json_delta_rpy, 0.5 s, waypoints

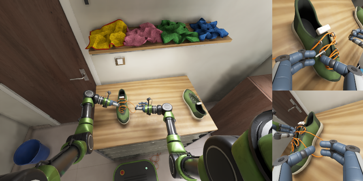R 554 -91 981, 64 58 -50, 41 -81 -41, 10, tips 0 -14 130, 12 13 131, -12 13 131. L 589 71 971, 16 -61 -78, -61 -68 40, 10, tips 0 14 129, 12 -13 130, -12 -13 130. Base. Camera 107 -11 1787, 59 -9 -80, -15 -99 0

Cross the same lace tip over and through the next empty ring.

{"right": {"position": {"x": -0.1, "y": 0.7, "z": -0.9}, "rotation": {"roll": 0.1, "pitch": -0.1, "yaw": 0.1}, "thumb": {"thumb_x": 0.0, "thumb_y": -0.1, "thumb_z": -0.1}, "index": {"index_x": 0.0, "index_y": 0.3, "index_z": 0.0}, "middle": {"middle_x": 0.0, "middle_y": 0.3, "middle_z": 0.0}}, "left": {"position": {"x": 1.0, "y": -0.5, "z": -1.1}, "rotation": {"roll": -0.2, "pitch": 0.1, "yaw": 0.0}, "thumb": {"thumb_x": 0.0, "thumb_y": -0.2, "thumb_z": 0.0}, "index": {"index_x": 0.0, "index_y": 0.6, "index_z": -0.3}, "middle": {"middle_x": 0.0, "middle_y": 0.5, "middle_z": -0.4}}, "base": {"forward": -0.5, "left": 0.2, "turn_left": 0.0}}
